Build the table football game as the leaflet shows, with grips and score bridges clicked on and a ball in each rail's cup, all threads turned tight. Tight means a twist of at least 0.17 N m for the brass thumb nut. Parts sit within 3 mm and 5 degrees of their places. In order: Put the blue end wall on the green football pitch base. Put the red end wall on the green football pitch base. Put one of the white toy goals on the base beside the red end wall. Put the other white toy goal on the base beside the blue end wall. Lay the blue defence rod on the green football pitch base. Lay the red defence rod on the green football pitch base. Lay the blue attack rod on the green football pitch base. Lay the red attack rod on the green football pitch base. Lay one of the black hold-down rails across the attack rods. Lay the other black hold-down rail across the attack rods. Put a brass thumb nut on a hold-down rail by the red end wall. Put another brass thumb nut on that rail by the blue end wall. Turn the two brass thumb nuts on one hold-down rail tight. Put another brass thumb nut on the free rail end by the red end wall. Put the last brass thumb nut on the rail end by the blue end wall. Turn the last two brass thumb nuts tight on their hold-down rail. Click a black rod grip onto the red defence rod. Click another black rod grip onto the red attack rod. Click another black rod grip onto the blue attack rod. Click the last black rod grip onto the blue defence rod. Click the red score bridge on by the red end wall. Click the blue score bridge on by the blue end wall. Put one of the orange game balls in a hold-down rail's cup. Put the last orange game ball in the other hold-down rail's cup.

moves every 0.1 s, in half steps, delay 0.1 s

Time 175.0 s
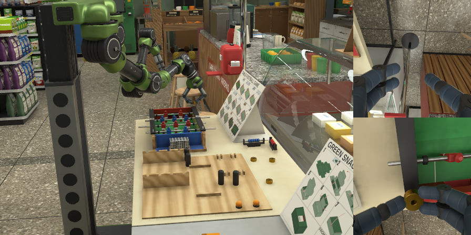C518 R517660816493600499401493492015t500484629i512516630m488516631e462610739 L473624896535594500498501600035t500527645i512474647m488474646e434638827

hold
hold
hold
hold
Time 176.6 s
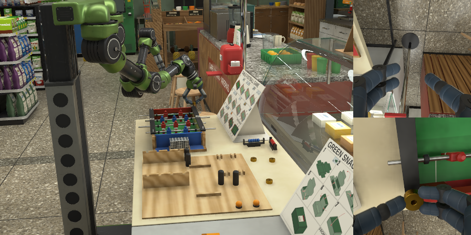C518 R517661816494600499401494492015t500484629i512516630m488516631e462610739 L473624896535594500498501600035t500527645i512474647m488474646e434638827

R498510496
hold
hold
hold
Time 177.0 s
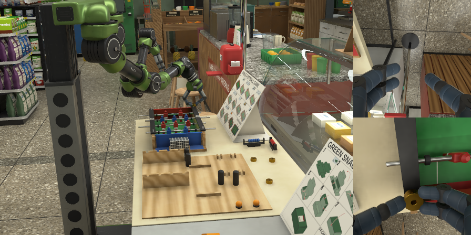C518 R517663816494600499401494492015t500484629i512516630m488516630e462610739 L473624896535594500498501600035t500527645i512474647m488474646e434638827

hold
hold
hold
Rt500503499i500495498m500496498
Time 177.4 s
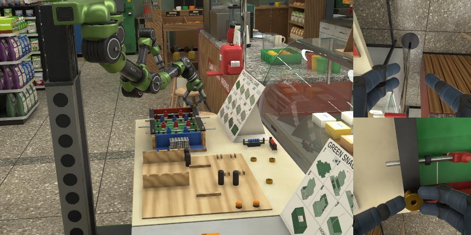C518 R517663816494600499401494492015t500484629i512516630m488516630e462610739 L473624896535594500498501600035t500527645i512474647m488474646e434638827

Rt500501499i500498499m500498499
Rt500499500i500501500m500501500
Rt500498500i500502500m500502500
Rt500497500i500504500m500504500
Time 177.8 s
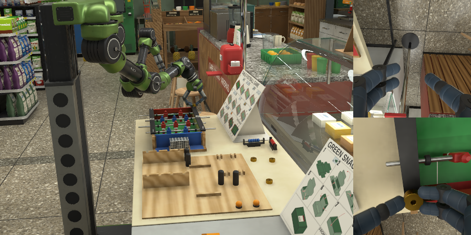C518 R517663816494600499401494492016t500483629i512516630m488516631e462610739 L473624896535594500498501600035t500527645i512474647m488474646e434638827

Rt500496500i500505500m500505500
Rt500495500i500505500m500506500
R497498499m500504500
hold
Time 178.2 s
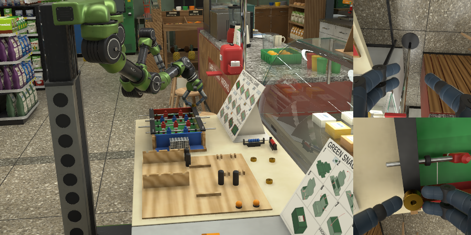C518 R517663816494600499401494492026t500478629i512521631m488521631e462610739 L473624896535594500498501600035t500527645i512474647m488474646e434638827

hold
hold
hold
hold
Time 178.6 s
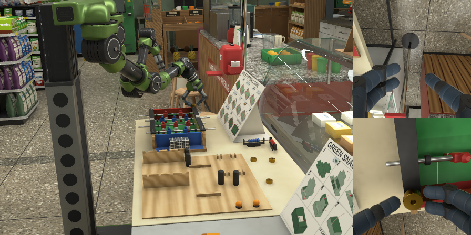C518 R517663816494600499401494492030t500476629i512523631m488523631e462610739 L473624896535594500498501600035t500527645i512474647m488474646e434638827

hold
hold
R501480491
R507462482502502499500
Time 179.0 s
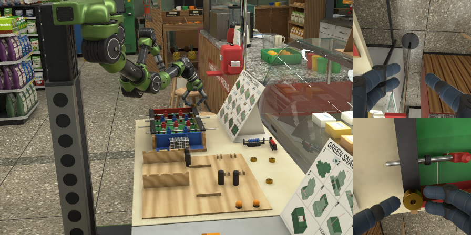C518 R517663816494600499401494492030t500476629i512523631m488523631e462610739 L473624896535594500498501600035t500527645i512474647m488474646e434638827

R522454451502506499500
R540460417500510500500t500498500i500502500m500501500
R555470385500514500500
R565478367500514500500m500501500
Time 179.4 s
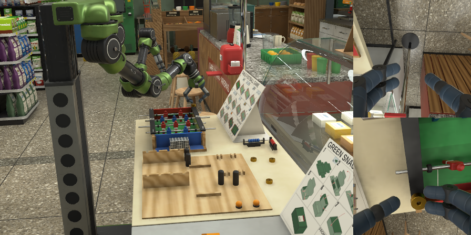C518 R521657809494600500400494495030t500476629i512523631m488523631e463615734 L473624896535594500498501600035t500527645i512474647m488474646e434638827

R567486358500514500500
R569490357498514501500
R569494357498514501500
R572498358497514499500
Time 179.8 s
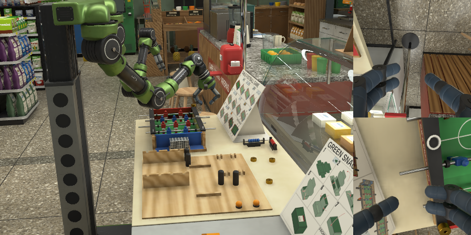C518 R533654785494600501400494503033t500474629i512525631m488524631e467625721 L473624896535594500498501600035t500527645i512474647m488474646e434638827

R571502356499512498500
R571506356500512500500
R572508358500512500500
R574512359500512500500
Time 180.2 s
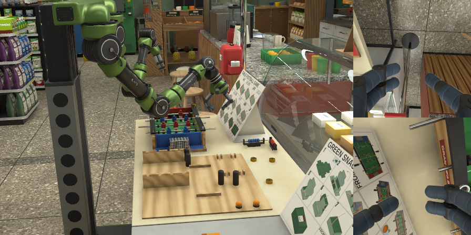C518 R546654760494600502401494511033t500474629i512525631m488524631e471630709 L473624896535594500498501600035t500527645i512474647m488474646e434638827

R572514360499512498500
R572518360497512499500
R572520360497512499500
R574522359500512500500
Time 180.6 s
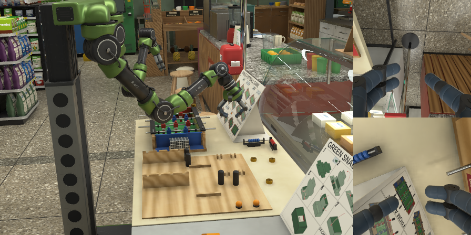C518 R560657736495600502402494519033t500474629i512525631m488524631e476632698 L473624896535594500498501600035t500527645i512474647m488474646e434638827

R575524361500510500500
R573526362499510498500
R574532363499510498500
R572536364499510498500
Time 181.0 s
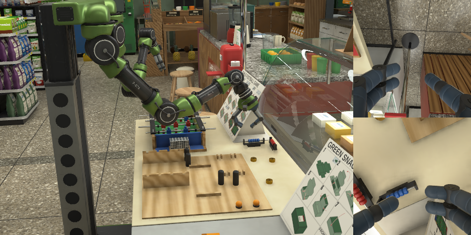C518 R574661711494600502403494525033t500474629i512525631m488524631e482631688 L473624896535594500498501600035t500527645i512474647m488474646e434638827

R570538370499510498500
R567540377499510498500
R558540397501508497500
R548540414501506497500
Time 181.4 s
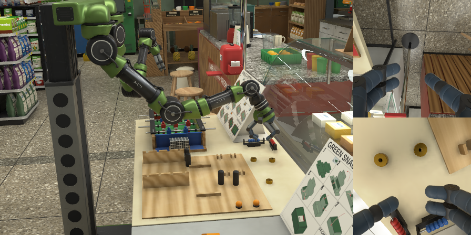C518 R588668688494600502405494531033t500474629i512525631m488524631e490626679 L473624896535594500498501600035t500527645i512474647m488474646e434638827

R533538440
R522532460499504498500
R508522479
hold
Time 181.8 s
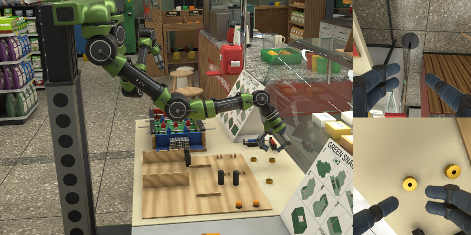C518 R595676676494600503406494534033t500474629i512525631m488524631e495621674 L473624896535594500498501600035t500527645i512474647m488474646e434638827

hold
hold
hold
R499498498
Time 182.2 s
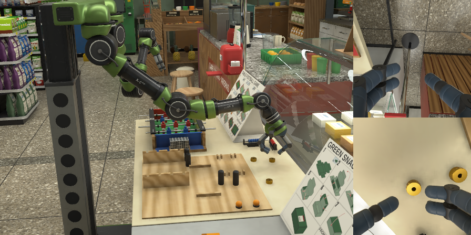C518 R596677675495600502407494535033t500474629i512525631m488524631e495621674 L473624896535594500498501600035t500527645i512474647m488474646e434638827

R499500498
R497510499
R498524501
R496536502
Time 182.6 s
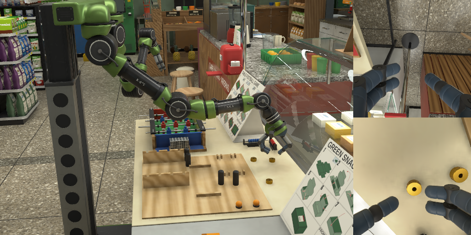C518 R596677675495600502406495535033t500474629i512525631m488524631e495621674 L473624896535594500498501600035t500527645i512474647m488474646e434638827

R496538500t500504500i500496500m500496500
R496534500500500500500t500505500i500495500m500495500
R496526500i500495500m500495500
R497514499t500505500i500495500m500495500
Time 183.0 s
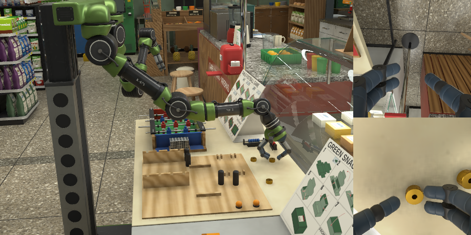C518 R595684675495600502407494535028t500477629i512522631m488522631e496620674 L473624896535594500498501600035t500527645i512474647m488474646e434638827

Rt500505500i500495500m500495500
Ri500495500m500495500
Rt500500501i500499500m500495500
Rm500499499
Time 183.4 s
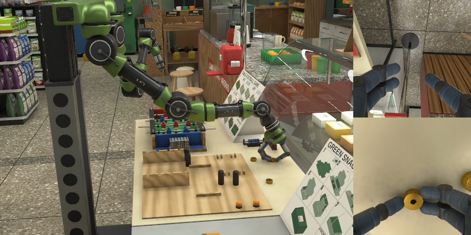C518 R595686675495600502406494535018t500482629i512517631m488516631e496620674 L473624896535594500498501600035t500527645i512474647m488474646e434638827

Rt500503498i500497498m500498498
Rt500506497i500495498m500497498
Rt500508496i500494497m500496498
Rt500507497
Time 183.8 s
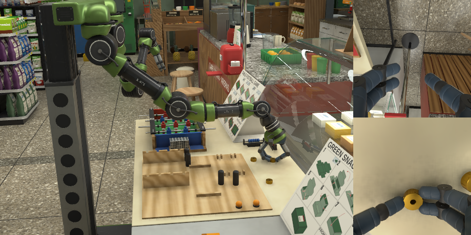C518 R595686675495600502406494535016t500482629i512517631m488515630e496620674 L473624896535594500498501600035t500527645i512474647m488474646e434638827

Rm500495498
hold
R497492499 L499492498
R497482499e504482500 L499482498e503484501
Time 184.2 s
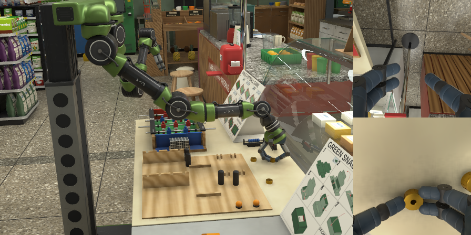C518 R595686675495600502407494535015t500483629i512517630m488515630e496620674 L473624896535594500498501600035t500527645i512474647m488474646e434638827

R497472499e504468500 L497470499e502472499
R497460499e504452500 L497460497e501460497
R497452497e504448500 L497452497e501454497
R497442497e504446500 L497442497e503448503
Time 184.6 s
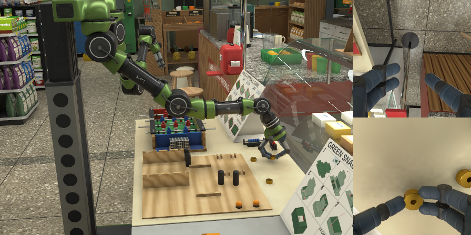C518 R595682675495600502407494535015t500483629i512517630m488515631e496616674 L473620896535594500498501600035t500527645i512474647m488474646e434634827

R497436497e504446500 L499436498e505444507
R499438498e504444500 L499436498e505444507
R499442498e504444500 L499442498e503446503
R497446499e504444500 L497446497e502448499
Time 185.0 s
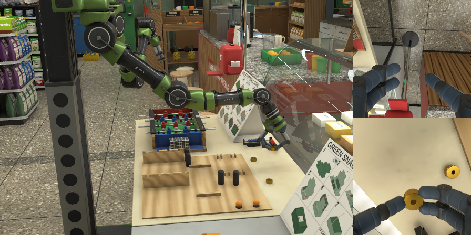C518 R595671675495600502406494535015t500483629i512517630m488515631e495608674 L473609896535594500498501600035t500527645i512474647m488474646e434624828

R497448497e504444500 L497448497e502448499
R497446497e504444500 L497446497e502448499
R497446497e504444500 L497444499e503448501
R497446499e504444500 L499446498e502448499
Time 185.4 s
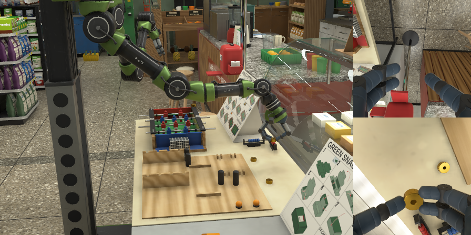C518 R595662675495600502406494535015t500483629i512517630m488515631e495598674 L473600896535594500498501600035t500527645i512474647m488474646e434615828

R497448499e504444500 L499446498e502448499
R497446499e504444500 L498446496e502448499
R497448499e504442500 L497448497e502450499
R497446497e504442500 L497446497e502448499
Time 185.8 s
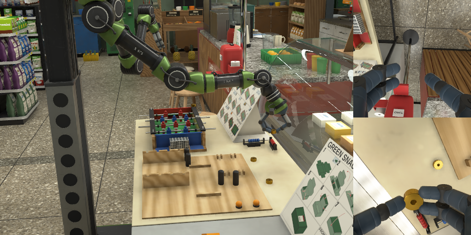C518 R595652675495600502407494535015t500483629i512517630m488515631e495589674 L473591896535594500498501600035t500527645i512474647m488474646e434605828

R497446497e504442500 L497446497e502448499
R498446496e504442500 L497446497e502448499
R497446499e504444500 L497444497e503448501
R497446499e504444500 L499446498e503448501
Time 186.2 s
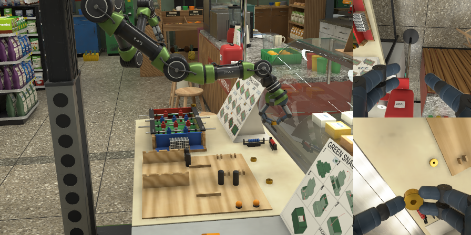C518 R595643675495600502406494535015t500483629i512517630m488515631e495579674 L473581896535594500498501600035t500527645i512474647m488474646e434596828

R497446499e504444500 L499446498e503448501
R497448497e504444500 L499448498e502450499
R497448497e504444500 L497448497e502450499
R497448497e504442500 L497448497e502450499
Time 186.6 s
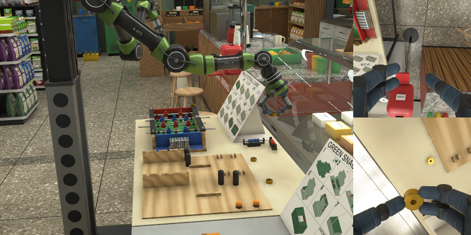C518 R595634675495600502407494535015t500483629i512517630m488515631e495570674 L473572896535594500498501600035t500527645i512474647m488474646e434587828

R497450497e506442499 L497450497e501450497
R497454497e507440501 L497454497e499452494
R499464498e507446501 L497464497e499458492
R499474498e507460501 L498474496e500472496
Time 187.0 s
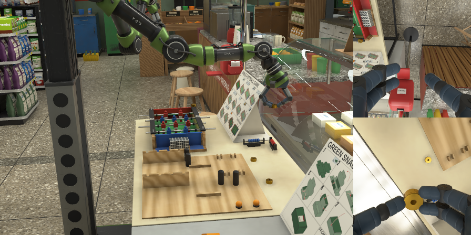C518 R595625675495600502407494535015t500483629i512517630m488515631e495561674 L473563896535594500498501600035t500527645i512474647m488474646e434578828

L498486496
hold
hold
R497496497
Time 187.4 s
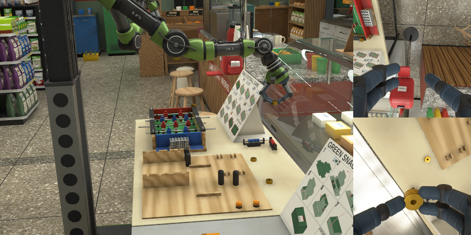C518 R595622675495600502407494535015t500483629i512517630m488515631e496557674 L473560896535594500498501600035t500527645i512474647m488474646e434574827

hold
hold
hold
Lt500503501i500497501m500497501
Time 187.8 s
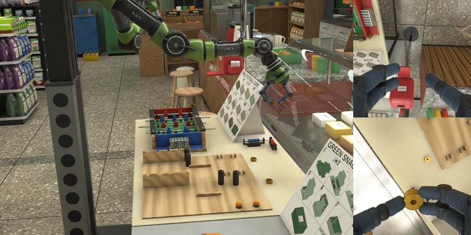C518 R595622675495600502407494535015t500483629i512517630m488515631e495557674 L473560896535594500498501600035t500527645i512474647m488474646e434574827

Lt500514504i500486503m500486504
Lt500529504i500471503m500469504
Lt500538500i500460499m500464500
Lt500534496m500467496
